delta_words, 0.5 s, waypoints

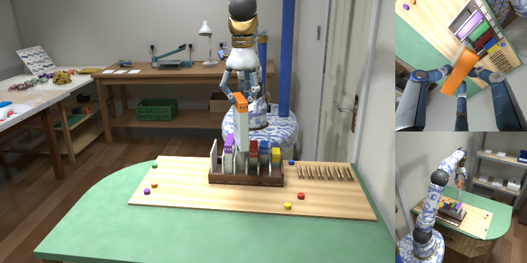R 114 282 917, 0 100 2, 100 0 9, 29, tips 0 -27 147, 16 12 145, -16 12 145. Base. Camera 596, -2 38 92, 100 5 0

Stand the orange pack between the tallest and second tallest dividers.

R left 53 up 17 away 82 tipaway 3 cw 15 tipleft 1 close 15t500509497i498495498m502495498 B500500500
